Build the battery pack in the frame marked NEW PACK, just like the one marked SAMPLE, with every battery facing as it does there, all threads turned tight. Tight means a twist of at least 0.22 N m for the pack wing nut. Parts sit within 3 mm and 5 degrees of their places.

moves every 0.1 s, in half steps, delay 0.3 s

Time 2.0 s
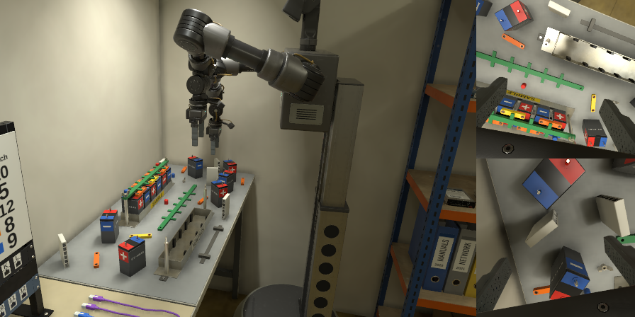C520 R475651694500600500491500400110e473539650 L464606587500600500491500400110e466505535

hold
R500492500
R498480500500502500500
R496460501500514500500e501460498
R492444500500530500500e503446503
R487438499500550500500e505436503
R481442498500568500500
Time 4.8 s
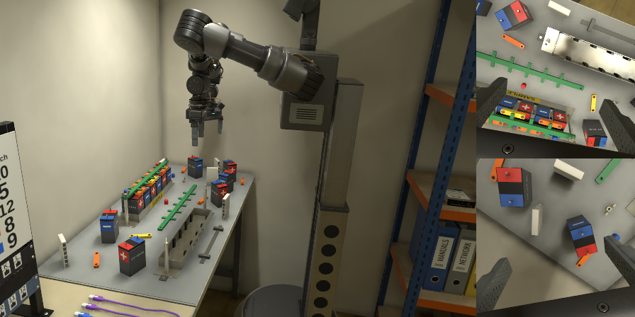C520 R468631694500600500423500436110e476512656 L464606587500600500491500400110e466505535

R499500496 L501500496 B500500530
B500500537
B500500544
B500500550
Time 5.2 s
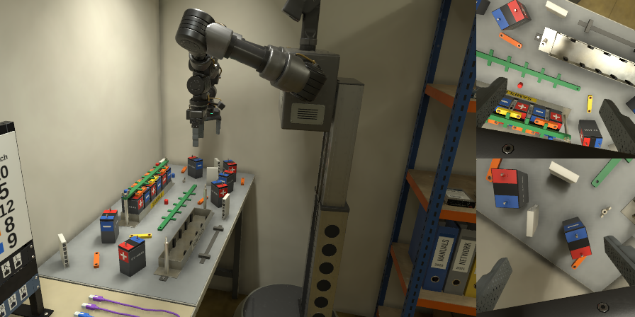C520 R465631691500600500425500433110e475512653 L465606584500600500494500400110e468505531

B500500557
B500500563
R500498498 L501500498 B500500569
B500500573
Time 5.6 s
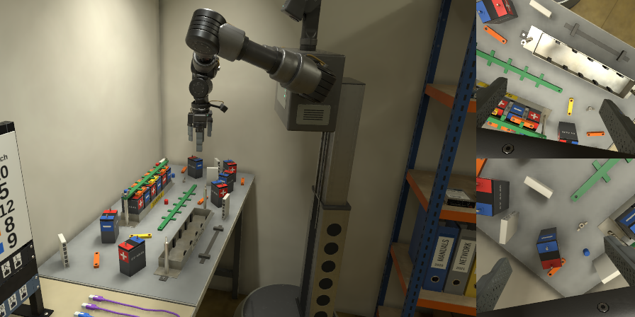C520 R454631674500600500435500424110e469512636 L469606568500600500508500400110e482505514

R501498496 B500500576
B500500581
R502500500 B500500583
B500500586
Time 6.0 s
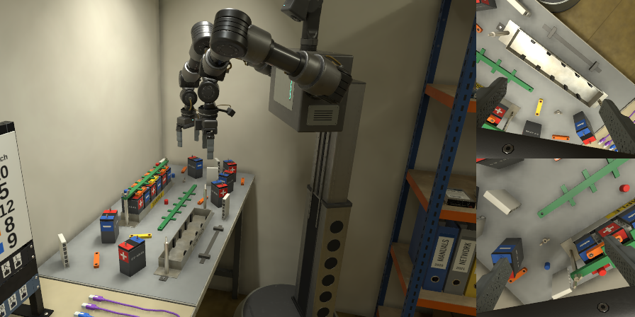C520 R443631648500600500452500412110e465512613 L479606547500600500528500404110e503505497

B500500587
B500500589
B500500589
B500500588
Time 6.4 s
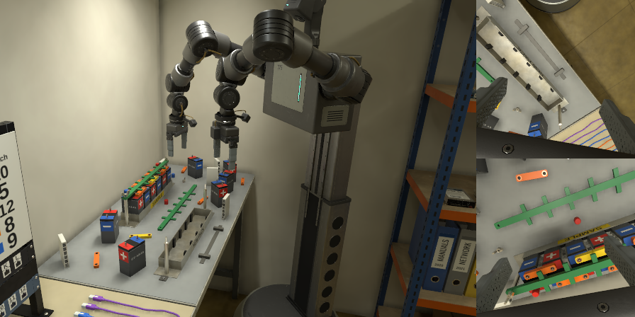C520 R438631615500600500474500403110e467512585 L497606526500600500550500414110e532505482

B500500586
B500500584
B500500580
B500500578
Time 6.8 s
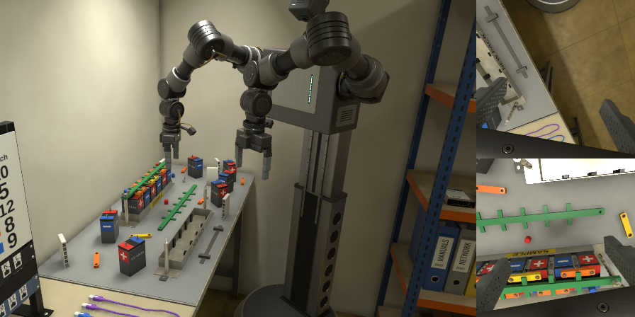C520 R440631583500600500497500400110e474512565 L517607510500600500568500427110e557505476

B500500572
B500500567
B500500562
R499500502 B500500556
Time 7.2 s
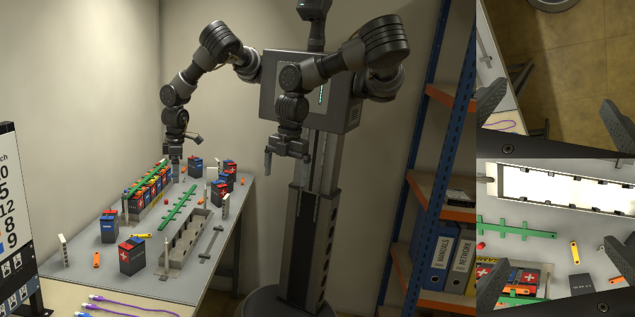C520 R451631549500600500523500403110e490512537 L544606498500600500585500447110e595505476

B500500549
B500500544
R499500502 B500500536
L498498500 B500500528
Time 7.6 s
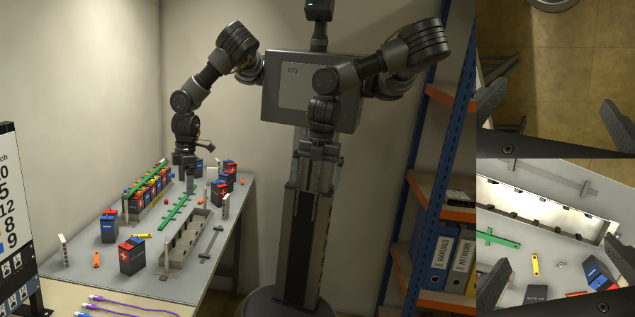C520 R462631530500600500537500407110e500512527 L562606494500600500592500461110e612505479

B500500520
L496498501 B500500513
R497500503 L496500501 B501500505
B506500501
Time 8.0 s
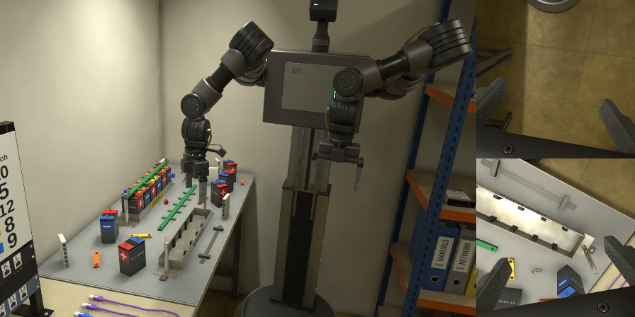C520 R471631517500600500548500412110e510512518 L575606493500600500596500472110e628505485

B516500500
B528500500
L498504492 B539500500
B548500500
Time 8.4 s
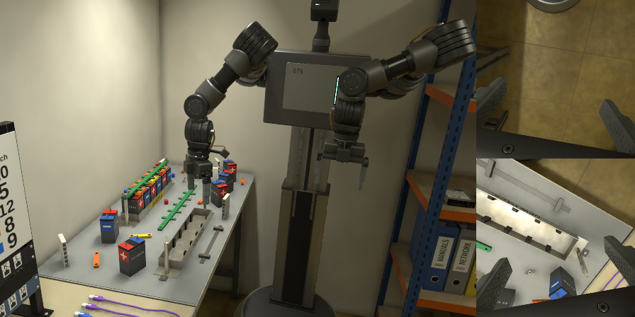C520 R472630515500600500549500413110e510512514 L576606492500600500596500473110e628505483

B555500501
B560500501
B564500502
B566500502
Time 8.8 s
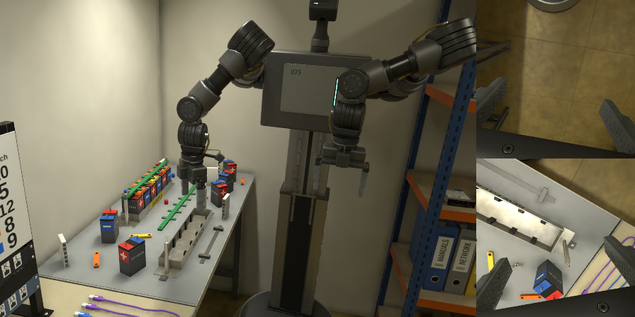C520 R468631498500600500549500413110e505512497 L572606476500600500596500474110e623505465

B566500502
B562500501
B557500501
B551500501
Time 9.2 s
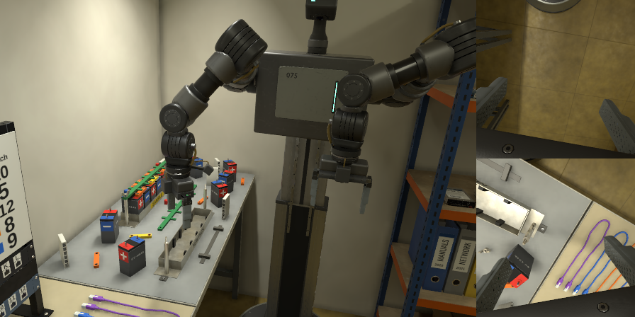C520 R461631472500600500550500413110e499512470 L565606450500600500597500474110e617505439

B542500501
B533500501
B522500500
B511500500
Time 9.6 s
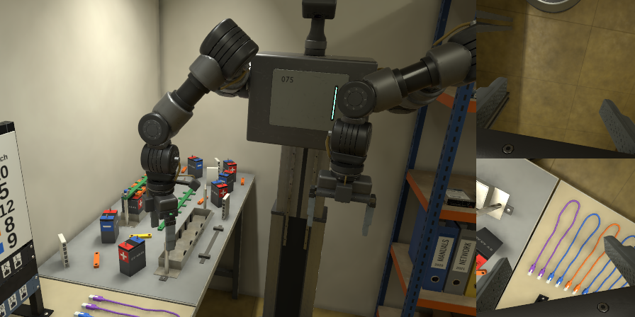C520 R455631449500600501550501413110e493512449 L559607427500600500597500474110e611505418

B502500497
B500500491
B501500483
B502500474
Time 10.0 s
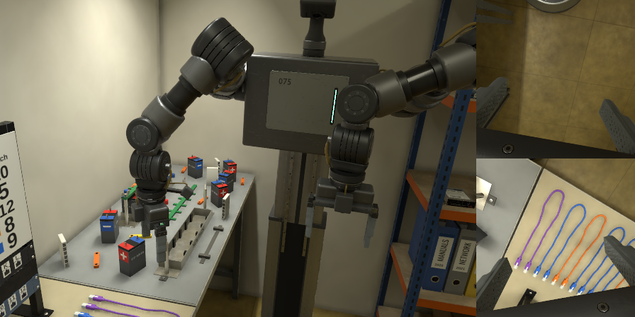C520 R453631441500600501550501414110e492512443 L558607419500600500597500474110e610505413

L495502495 B502500467
R495504497 L495502495 B503500459
B504500454
R499498504 B504500446
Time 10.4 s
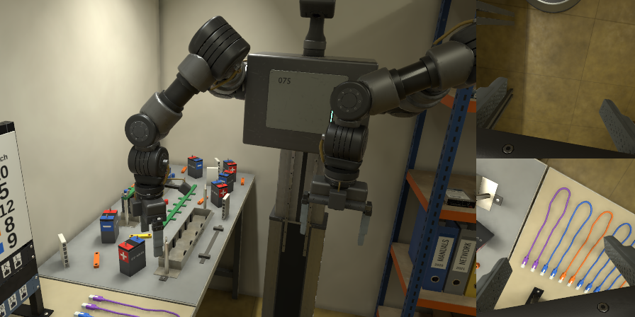C520 R449631447500600500545500411110e486512448 L552606420500600500595500469110e601505409

R499498504498502500500 L499498504 B504500441
B505500434
R499500502 B505500430
B506500426
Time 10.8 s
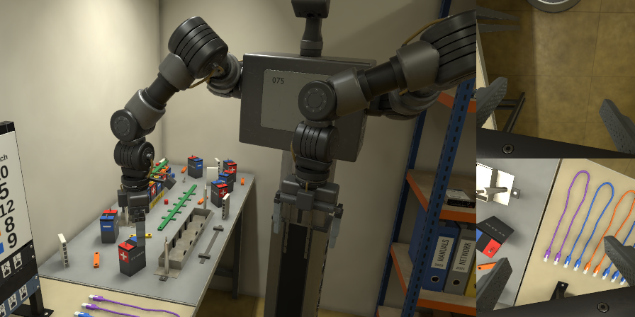C520 R437631462500600500533500405110e473512458 L535606420500600500590500456110e582505402

L498500500 B506500421
B506500418
B506500414
B507500413
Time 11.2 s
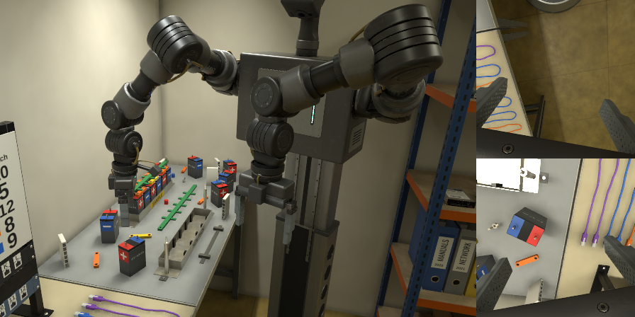C520 R423631486500600500512500401110e458512475 L511606425500600500579500439110e552505398

B507500412
B507500411
R500500502 B507499412
B507500413
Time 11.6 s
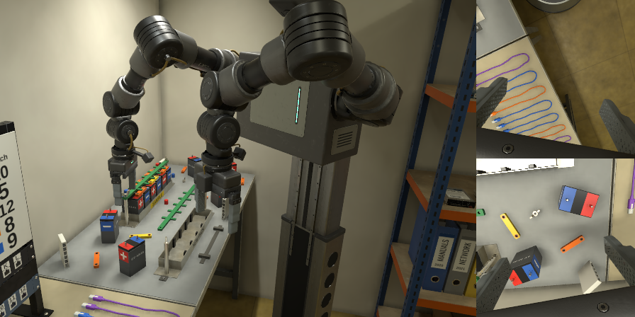C520 R415631513499600500490500400110e448512492 L488606436500600500564500423110e526505399

B507500415
B506500417
B506500419
B506500423
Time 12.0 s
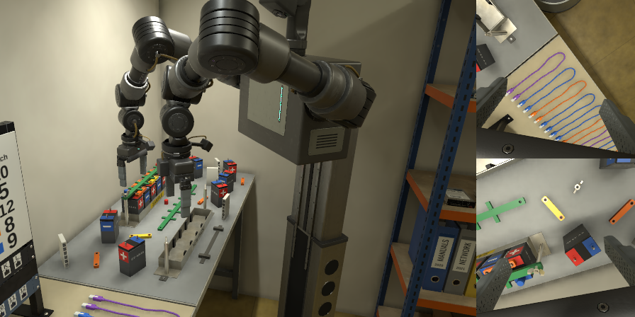C520 R413631547500600500466500406110e439512519 L464606453500600500543500410110e492505409

B506500428
R500500498 B505500433
B505500437
B505500443
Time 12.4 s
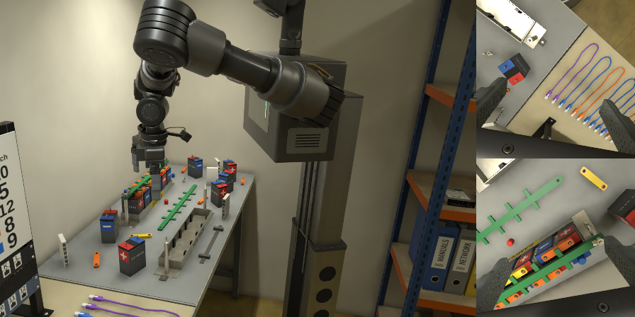C520 R419631578499600500445500417110e438512544 L447606475500600500521500402110e464505425

B504500450
R500498498 L501500498 B503500458
B503500465
B503500473
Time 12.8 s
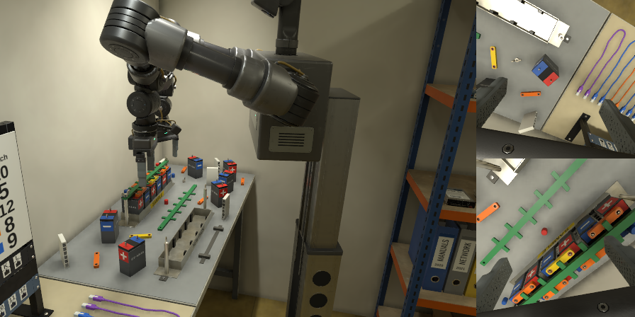C520 R430631603499600500429500429110e442512567 L436606496500600500501500400110e441505445

B502500480
R500500498 B501500488
R499500496 L501500498
hold
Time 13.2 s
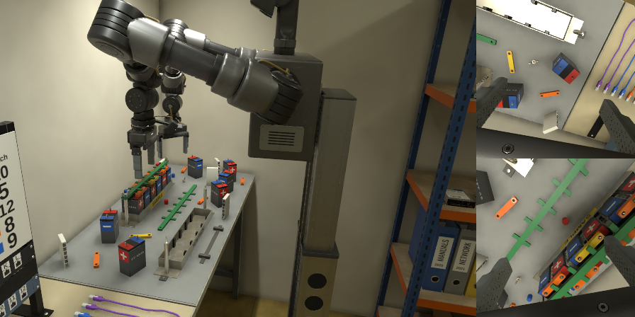C520 R437631613499600500423500437110e445512576 L433606507500600500491500400110e434505455

hold
L500500498
hold
hold
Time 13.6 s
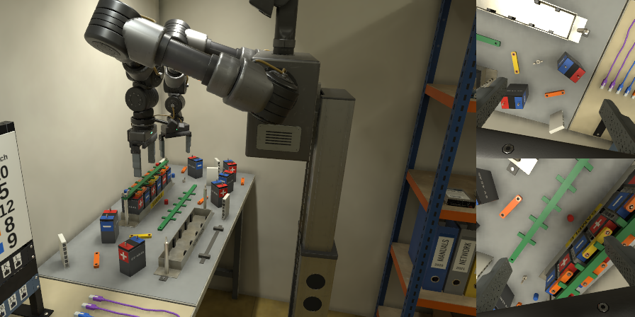C520 R437631615499600500422500438110e445512577 L433606508500600500490500401110e433505455

R500500502
hold
hold
hold
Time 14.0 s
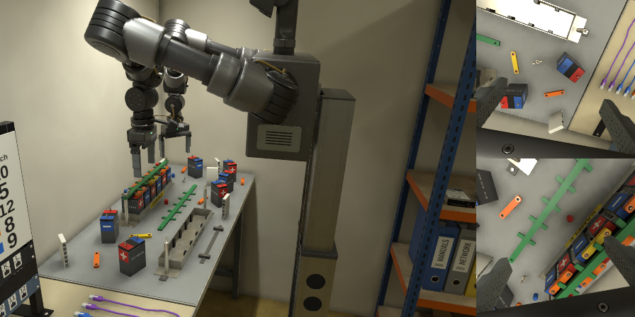C520 R437631614500600500422500438110e445512576 L432606508500600500490500401110e433505455

R501500504
R500506516504502501500
R501512541509504504500
R502520571518508506500e489538507
R506524603525510509500e484558512
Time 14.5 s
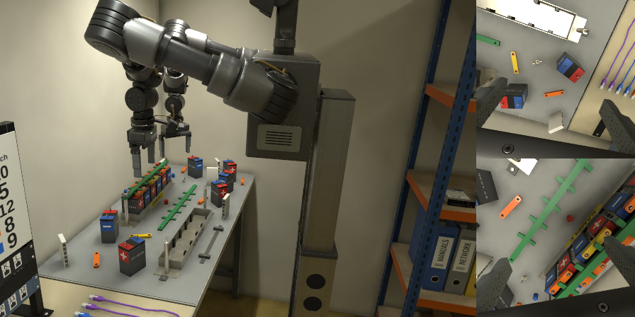C520 R437631615499600500422500438110e445512577 L432606508500600500490500401110e433505455

R510526631533510511500e483572508
R514522655540506513500e483586514
R518514674546504514500e486596518
R520500690553498516500e489612521 Le500498500
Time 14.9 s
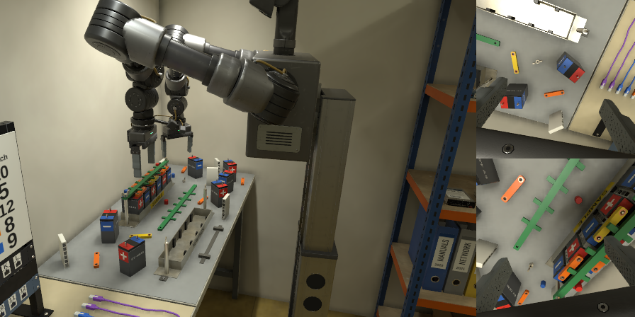C520 R438635629496599512419504442110e442522579 L432606508500600500490500401110e433505455

R520482692557490515500e497622521
R513462686559480515500e504632516
R502446668559472513500e514636515
R487436647558462509500e524642515
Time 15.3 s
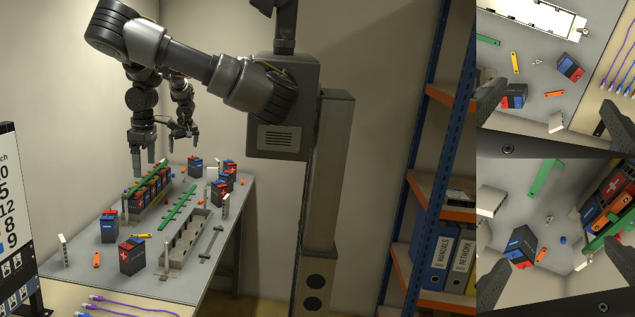C520 R441637662487590541417513446110e440541583 L432606508500600500490500401110e433505455

R471430614553452506500e534640513
R455434578548444501500e544638510
R442444542540438497500e551630507
R432460510533436492500e559624505
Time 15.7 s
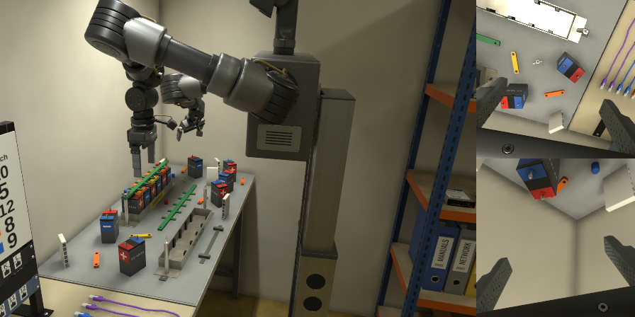C520 R441627693470569566427529438110e444566587 L432606508500600500490500401110e433505455

R433480479526436488500e563612504
R437498457519438485500e564600501
R444512443512442483500e560584502
R455522439506448482500e554568502
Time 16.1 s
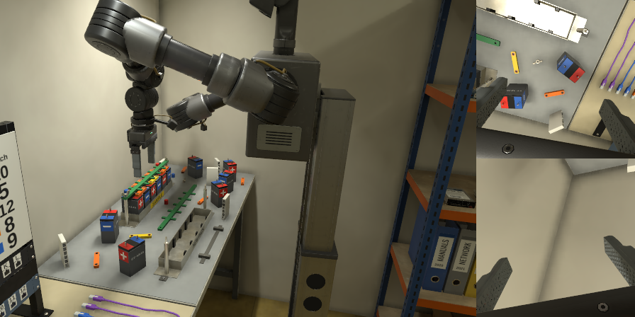C520 R430617700446554565456547424110e454589588 L432606508500600500490500401110e433505455

R468526442504458483500e546552502
R478526450503466485500e535540500
R485520460500476490500e524526498
R492512475499486494500
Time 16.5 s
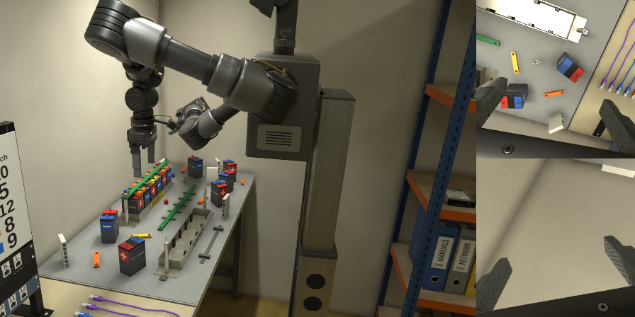C520 R420620690432557546491556418110e465603589 L432606508500600500490500401110e433505455

R497504488500494498500
R500500498
hold
hold
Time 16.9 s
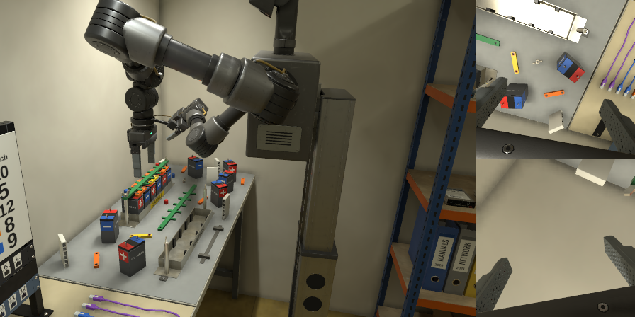C520 R417624683430561537506556418110e468607589 L432606508500600500490500401110e433505455

hold
R504494507504498499500
R507480523512496497500
R514462542523494493500e519520537
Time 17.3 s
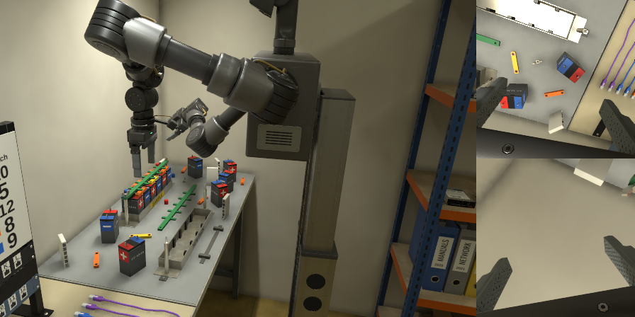C520 R417624683430561537506557418110e468607589 L432606508500600500490500401110e433505455

R520444557534492488500e533532554
R524428566545488483500e547538571
R522410567556482477500e555536584
R518402558565476470500e568536597
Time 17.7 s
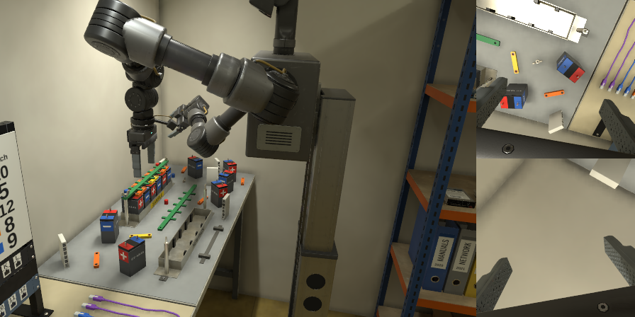C520 R419619688431560541510564424110e469608592 L432606508500600500490500401110e433505455

R509402539569470463500e578532605
R498410519574464456500e590526611
R488428493576458449500e596514613
R483456469577454443500e605504615
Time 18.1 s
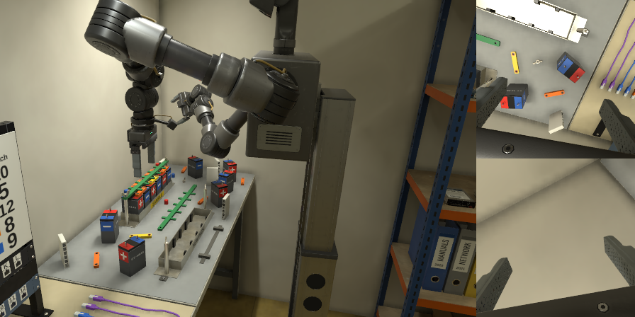C520 R423600701435552555534585460110e484617613 L432606508500600500490500401110e433505455

R481490447574450438500e608492612
R486526433570448432500e607478604
R497558425566448429500e603466597
R513586425559448429500e594460587
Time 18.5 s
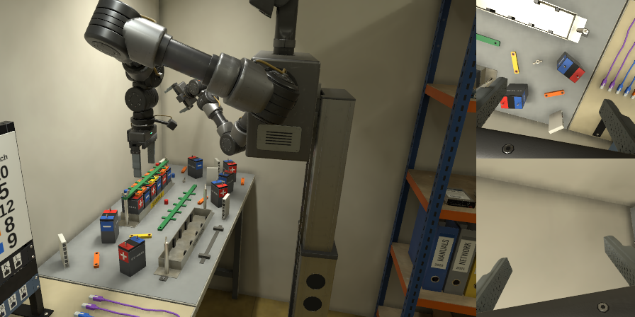C520 R420591697436547561568572515110e505619637 L432606508500600500490500401110e433505455

R531602431553452428500e584454577
R546608444546456432500e570454564
R555604454537460440500e559456550
R560592467529466448500e548462538
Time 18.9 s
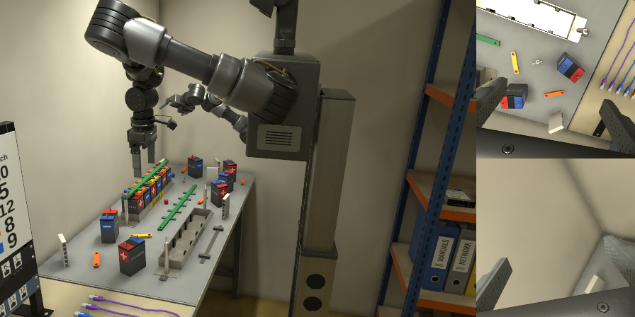C520 R422605683439551561577521560110e524610656 L432606508500600500490500401110e433505455

R556574477521474458500e534472529
R544556486516482470500e525480519
R527534492510490481500e514490509
Re508502498
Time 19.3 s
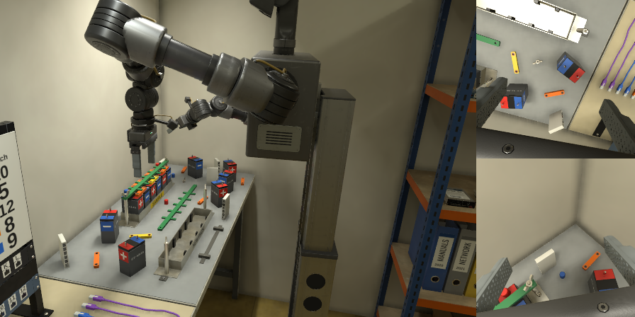C520 R433622676445559560562481576110e534600666 L432606508500600500490500401110e433505455

hold
R500502500
hold
hold
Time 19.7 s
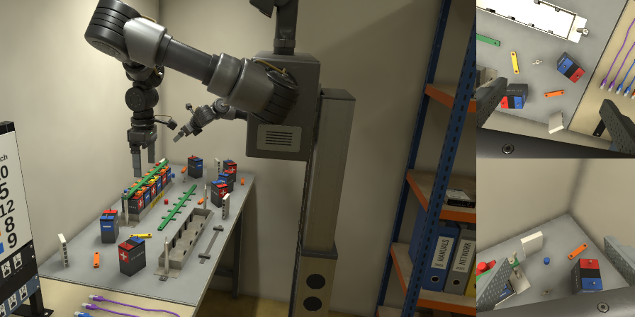C520 R436626675448560560557472578110e536599667 L432606508500600500490500401110e433505455

R500500498500498500500
R494500493498496500500
R486498483498492500500
R474498469497488503500e481502496
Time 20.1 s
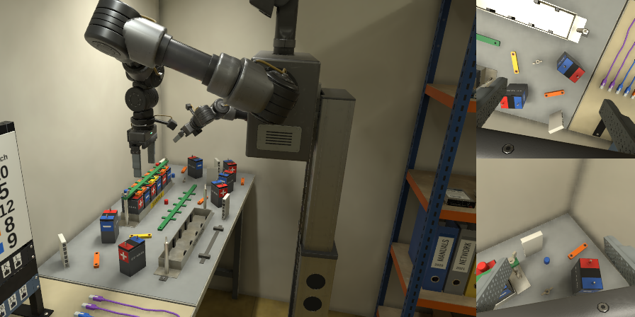C520 R436627675447561560557472578110e536598668 L432606508500600500490500401110e433505455

R460498454497484503500e470494505
R451498440495478503500e462494505
R443496425493472504500e457496500
R439494414493466504500e453492501
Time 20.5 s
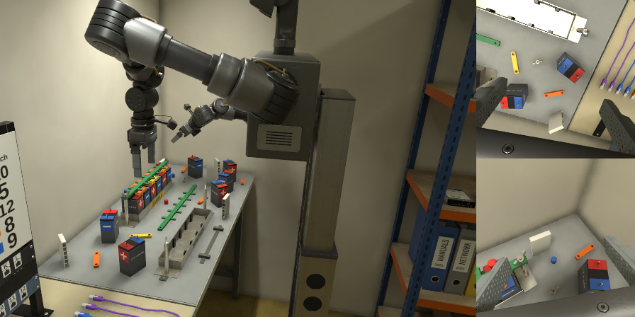C520 R432626670443561555551474582110e533599667 L433606508500600500490500401110e433505455

R436492400493462504500e445490501
R437490389492458502500e439486502
R439488381492454502500e435478503
R446488373494450499500e431472504
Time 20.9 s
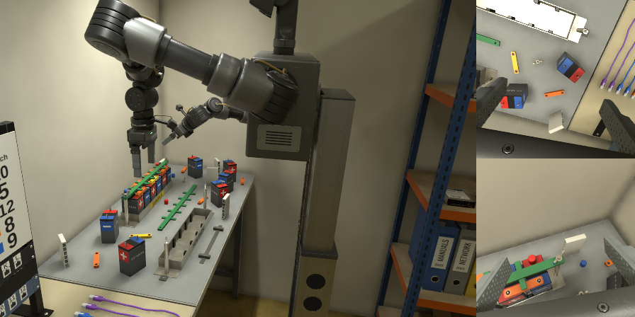C520 R421626655432562540534479592110e524598667 L432606508500600500490500401110e433505455

R453488369495448497500e427466505
R465488368495446495500e425460503
R476490372496446493500e427452503
R492494377500446490500e427446505
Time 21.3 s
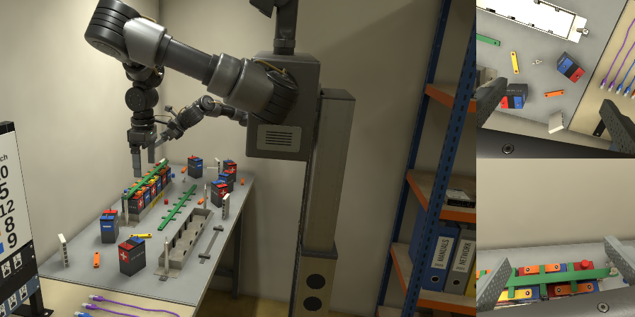C520 R411624631424563515504482598110e511594667 L432606508500600500490500401110e433505455

R503496390503446487500e429438504
R517502408506448482500e433434505
R528506426510450479500e437428504
R538510444511454477500e442420505
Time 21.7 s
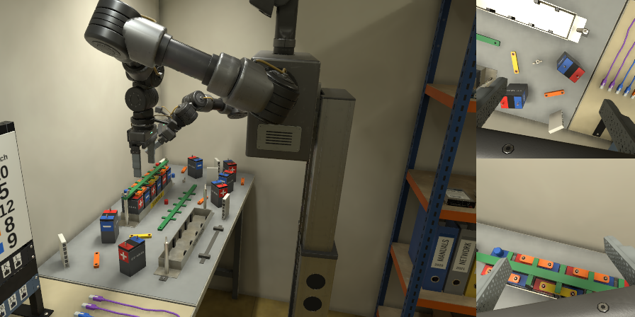C520 R408622608427567489470483594110e497584668 L432606508500600500490500401110e433505455

R545512465514458474500e448420504
R550514486516464472500e456418506
R553514506518468471500e461414501
R555512524519474469500e468412503
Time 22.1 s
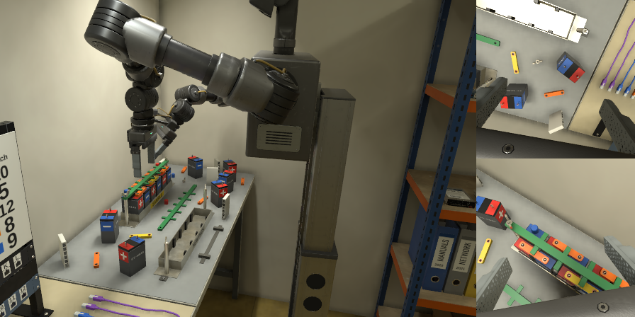C520 R414624597443578474441483579110e486570669 L432607508500600500490500401110e433505455

R557508540519480469500e476414504
R555504551521484468500e480416503
R555500559522488470500e486420501
R552494564520492473500e492426500
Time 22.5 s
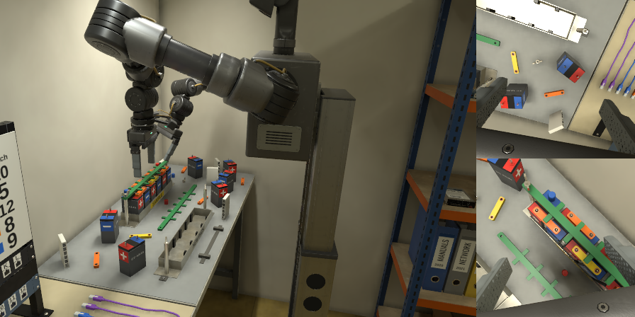C520 R424626600463590476426487566110e480555669 L432606508500600500490500401110e433505455

R550490566518496473500e497434503
R548486565517500476500e500440502 Le500498500
R543484562515502478500e501444498
R540486556514504480500e504454499
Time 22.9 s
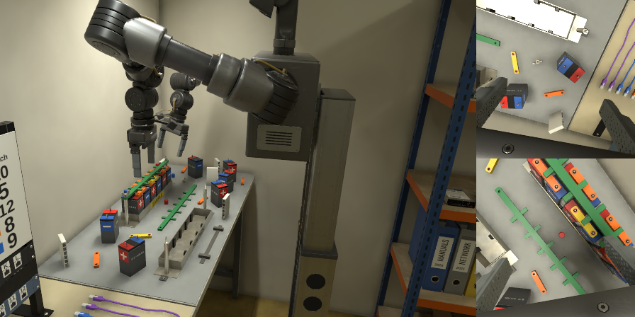C520 R434626612481597486420493560110e479541670 L432606508500600500490500401110e433505455

R534484548512504483500e504458499
R528486539511504485500e502466500
R521488530507502488500e501474498
R516492523506502492500e502480500
